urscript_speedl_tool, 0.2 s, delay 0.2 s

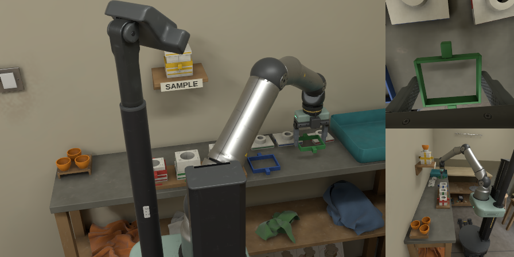R 371 869 1424, 0 100 1, 99 -1 11, 89. Base. Camera 936, -3 49 87, 100 6 0

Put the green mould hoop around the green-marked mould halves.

speedl(in_tool([-0.019, -0.265, -0.069, 0.01, 0.00, -0.02]), a=5)
rq_move(71)
set_base([0.000, 0.000, 0.00])
